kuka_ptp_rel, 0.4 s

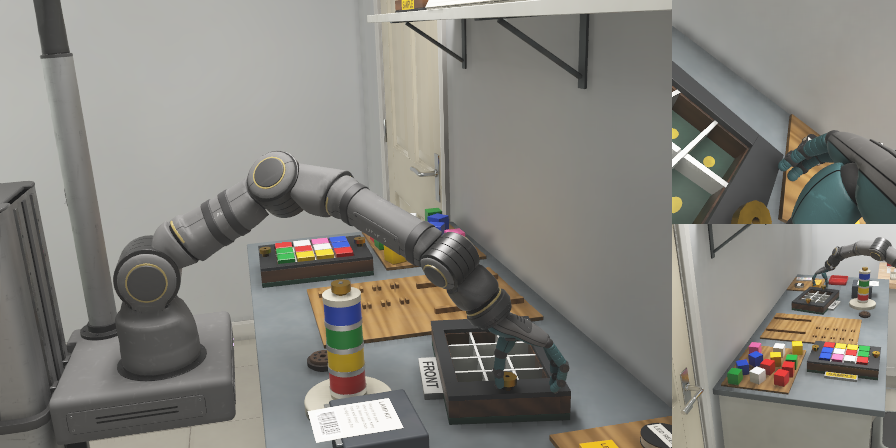R joints -1 56 -50 73 70 40 -46, 601 -263 976, 0 0 -100, 94 -35 0, 63, tips 7 1 104, 18 77 106, 4 77 106. Torso joints 596. Base. Camera 223 -1111 1493, 13 95 -28, 99 -16 -7

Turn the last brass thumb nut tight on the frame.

PTP_REL {A1 0.72, A2 3.25, A3 -0.35, A4 -6.07, A5 -1.59, A6 1.28, A7 5.10}
GRIP(63.3)
SET_thumb({thumb_x 4.0, thumb_y 1.0, thumb_z -0.2})
